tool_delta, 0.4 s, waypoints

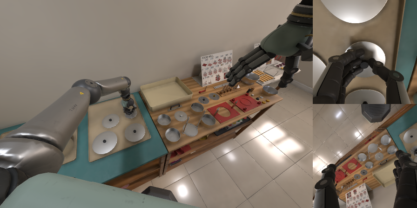R 310 205 286, 0 100 0, -98 0 18, 126, tips 0 -75 145, 23 74 147, 0 74 147, -23 74 147. L -215 723 579, 2 100 0, 97 -2 22, 13, tips 0 16 145, 23 -10 146, 0 -15 146, -23 -10 147. Base. Camera 753, 0 74 67, 100 0 0

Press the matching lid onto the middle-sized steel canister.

R499501500t500500500i500500500m500500500r500500500 L500497473501500499489t500490496i500505498m500505498r500505498 B500500500
